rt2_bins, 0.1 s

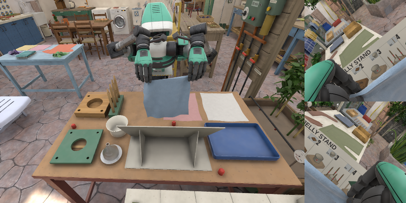R 694 -39 346, 17 3 -98, 98 9 18, 0, tips 16 38 125, 20 51 126, 4 48 126, -12 47 121, -28 49 109. L 690 156 350, 17 -5 -98, -98 11 -17, 0, tips 15 -38 124, 21 -51 126, 4 -48 126, -12 -47 122, -28 -49 110. Base. Camera 1280 6 696, -77 -4 -63, -3 100 -3

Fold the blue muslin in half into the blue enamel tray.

0 128 128 128 128 128 128 255 128 128 128 128 128 128 128 128 128 128 128 128 128 128 128 128 128 128 128 128 128 255 128 128 128 128 128 128 128 128 128 128 128 128 128 128 128 126 114 128
